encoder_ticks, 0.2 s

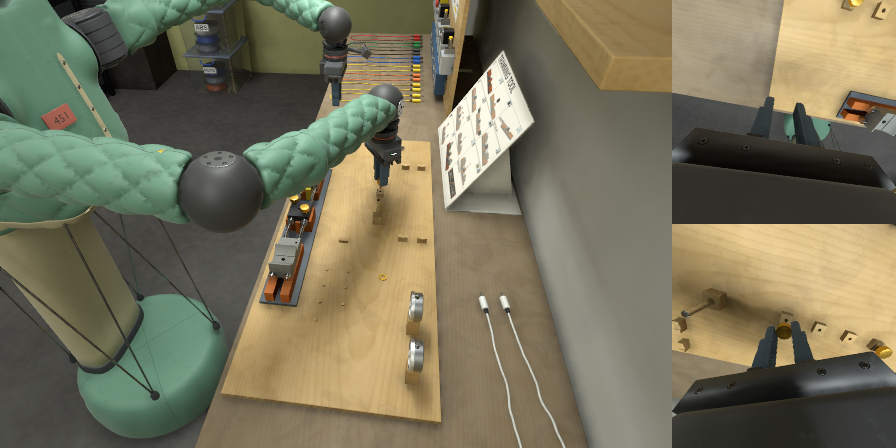R joints 89 10 -98 79 -91 82 -141, 829 156 70, 1 0 -100, -52 86 -1, 21. L joints 103 70 -105 116 92 -85 -136, 675 420 157, 0 0 -100, -1 -100 0, 28. Torso joints 681. Base. Camera 867 -742 720, -13 73 -67, 99 15 -3
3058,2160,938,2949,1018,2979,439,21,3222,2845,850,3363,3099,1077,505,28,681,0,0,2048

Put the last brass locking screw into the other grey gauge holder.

3072,2202,943,3012,1024,2988,457,9,3218,2812,837,3334,3100,1096,798,31,680,0,0,2048
